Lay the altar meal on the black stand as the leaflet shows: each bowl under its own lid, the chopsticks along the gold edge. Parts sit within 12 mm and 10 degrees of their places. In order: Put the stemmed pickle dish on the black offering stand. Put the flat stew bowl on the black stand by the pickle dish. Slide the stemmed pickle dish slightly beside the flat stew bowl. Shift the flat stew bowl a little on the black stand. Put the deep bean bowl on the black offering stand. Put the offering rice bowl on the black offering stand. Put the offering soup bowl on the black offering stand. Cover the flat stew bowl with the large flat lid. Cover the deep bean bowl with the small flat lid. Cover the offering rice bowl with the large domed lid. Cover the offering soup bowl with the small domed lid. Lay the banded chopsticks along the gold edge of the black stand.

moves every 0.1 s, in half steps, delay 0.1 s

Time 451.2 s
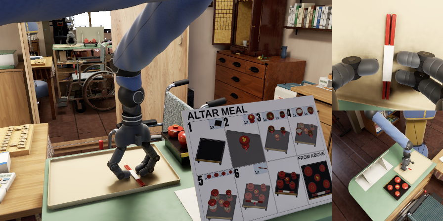C518 R474620452500600500587500550019t500479659i515520660m485521660e518476371

Ri500495500m500495500
Rt500503500i500495500m500495500
Rt500503500i500495500m500495500
Rt500504500i500495500m500495500
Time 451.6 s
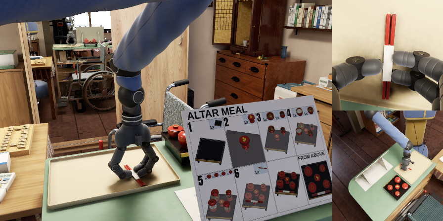C518 R474620452500600500587500550010t500482659i515514660m485515660e518476371

Rt500501499i500495500m500495500
Ri500499499m500499499
Rt500503497i500499498m500499498
hold
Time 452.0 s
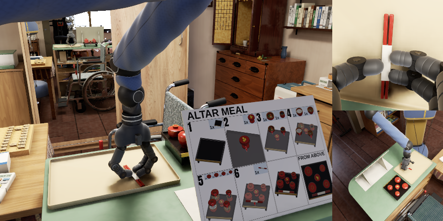C518 R474620452500600500587500550007t500483659i515512660m485512660e518476371

Rt500504498i500497499m500498499
hold
hold
R499476498
R506454498500502500500
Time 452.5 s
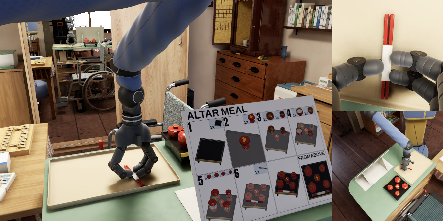C518 R474620451500600500587500550007t500483659i515512660m485513660e518475370

R528442496500510500500
R548444494499520498500
R558450497499530498500
R559456501498536499500
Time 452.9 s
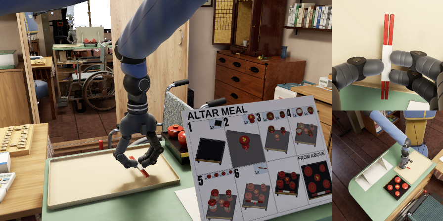C518 R482609451500600500591500541007t500483659i515512660m485513660e522469363

R556462504498538499500e507490483
R550464508499538498500
R547466511499538498500
R547468509499538498500
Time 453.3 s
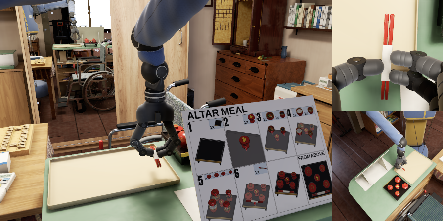C518 R494601452500600500599500513007t500483659i515512660m485513660e524467359

R545472511499538496500
R544474514499538496500
R543476516499538498500
R541476517499538498500
